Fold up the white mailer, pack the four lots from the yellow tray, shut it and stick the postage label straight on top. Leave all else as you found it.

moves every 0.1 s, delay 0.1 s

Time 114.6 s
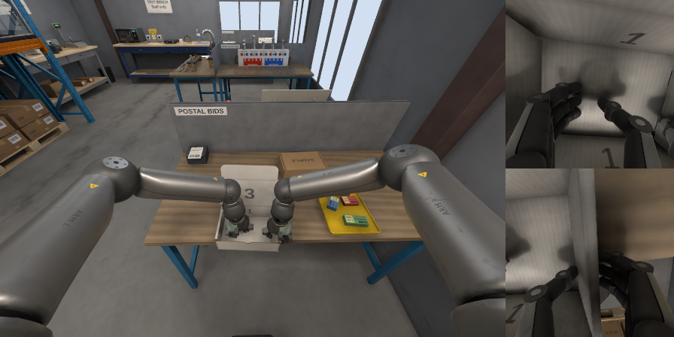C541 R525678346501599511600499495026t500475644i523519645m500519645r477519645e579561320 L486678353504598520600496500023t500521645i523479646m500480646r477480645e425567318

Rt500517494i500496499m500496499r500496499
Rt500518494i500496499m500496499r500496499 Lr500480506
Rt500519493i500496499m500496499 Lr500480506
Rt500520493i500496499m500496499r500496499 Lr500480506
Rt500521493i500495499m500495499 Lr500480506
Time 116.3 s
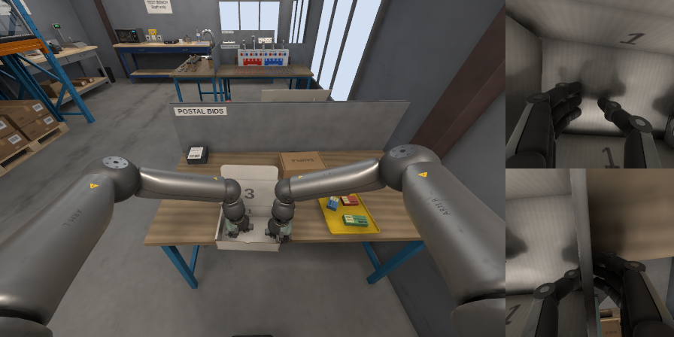C541 R526678346502599511600499495004t500488643i523510644m500510644r477510644e579561320 L485678353504598520600496500023t500521645i523479646m500480646r477481646e425567318

R505499506 L501494513502505499500r500480505
R515499517500499500500 L512496520
R524499523500498500500 L522498522501499499500
R527499525500498500500e512502496 L526499521501498499500r500498500
R526499526500498500500e511508496 L526499521501498499500r500502499
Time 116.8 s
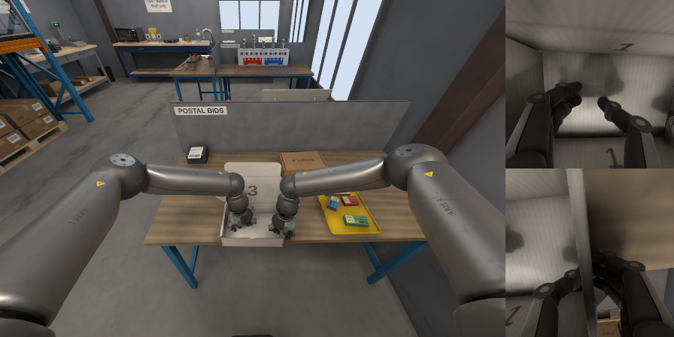C541 R532678352502599510600499497004t500488643i523510644m500510644r477510644e583560318 L490676360505598520600496495023t500521645i523479646m500480646r477463652e431566318

R525500526500498500500 L525500522r500506499
R524500525500498501500 L524500523501498500500r500513497
R525499526501498500500 L524499523501498500500r500515495
R519499520 L519499517501498500500r500512496
R509499509 L509498507
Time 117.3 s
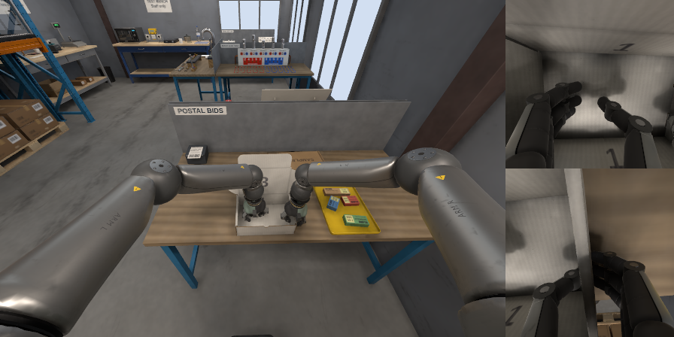C541 R545678366501599510600499501004t500488643i523510644m500510644r477510644e587561316 L504676372505598521600495499023t500521645i523479646m500480646r477473649e449569317

R501499501500500500500t500509496i500495498m500495498r500495498 L501500500
Rt500501500i500500501m500499500r500499500 L498503499
Rt500499500i500501500m500501500r500501500 L498506499
L499507498
R498493500499500498500t500501499 L500507498
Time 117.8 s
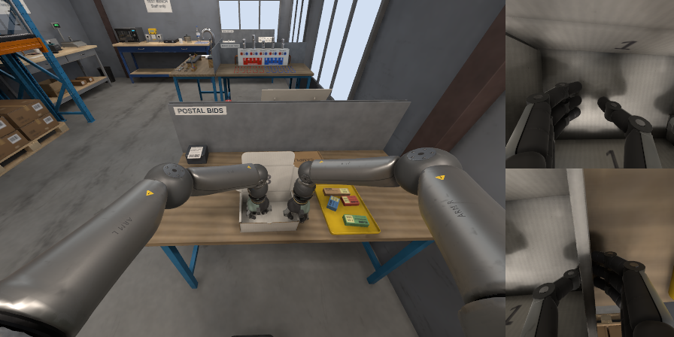C541 R548677368501599510600499501006t500487644i523511645m500511645r477511645e587561316 L506678375505598521600495500023t500521645i523479646m500480646r477479646e454571316

R493481502496500495500t500501499 L500509498
R491471504494500495500t500498500i500502500m500502500r500502500 L500510498
R493467505494500497500t500493500i500507500m500507500r500507500
R495467505496500498500t500492501i500508500m500508500r500508500 Lr500499503
R497470503497500499500t500492501i500508500m500508500r500508500 Lr500498504
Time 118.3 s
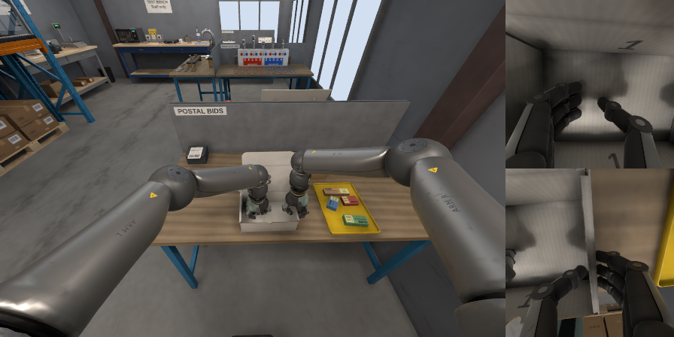C541 R546668370507600503600493501014t500485643i523516646m500516646r477516646e581556319 L506679376504598521600496500023t500521645i523479646m500480646r477481644e455572317

R498479501497500504500t500495501i500507501m500507501r500507501
R497488501498500510500i500502501m500502501r500502501 Lr500496505
R495493500499501514500t500498501i500499501m500499501r500499501 Lr500495505
R491494499500500516500 Lr500495506
R490494499500500516500 Lr500494505
